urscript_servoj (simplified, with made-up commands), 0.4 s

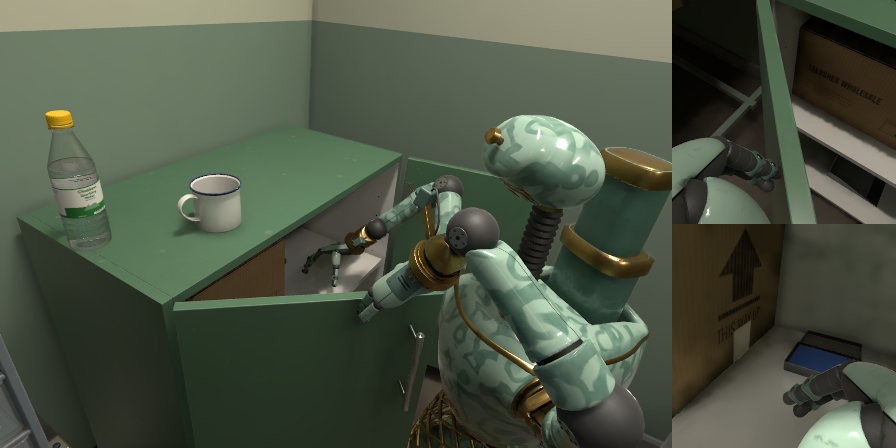R joints 36 134 98 119 50 -10 -74, 279 -442 62, 46 39 -80, 66 -75 0, 81, tips 13 -9 104, 17 88 105, 3 88 105. L joints 149 27 90 81 138 90 -84, 288 0 355, -33 -63 -71, -86 -12 50, 81, tips 13 10 103, 17 -90 104, 4 -89 105. Torso joints 230. Camera 522 450 749, -26 -83 -49, -96 26 6
right: servoj([0.6232, 2.3420, 1.7178, 2.0683, 0.8651, -0.1720, -1.2957])
right: rq_move(0)
right: set_thumb([0.013, -0.009, 0.104])
right: set_index([0.017, 0.088, 0.105])
right: set_middle([0.003, 0.088, 0.105])
left: servoj([2.5918, 0.4667, 1.5712, 1.4197, 2.4052, 1.5685, -1.4659])
left: rq_move(0)
left: set_thumb([0.013, 0.010, 0.103])
left: set_index([0.017, -0.090, 0.104])
left: set_middle([0.004, -0.089, 0.105])
set_torso([0.230])

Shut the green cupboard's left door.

right: servoj([0.6229, 2.3423, 1.7169, 2.0677, 0.8649, -0.1734, -1.2955])
right: set_thumb([0.012, -0.008, 0.104])
right: set_index([0.018, 0.089, 0.105])
right: set_middle([0.004, 0.087, 0.105])
left: servoj([2.5907, 0.4605, 1.5727, 1.4183, 2.4058, 1.5626, -1.4643])
left: set_index([0.018, -0.089, 0.104])
left: set_middle([0.003, -0.089, 0.105])
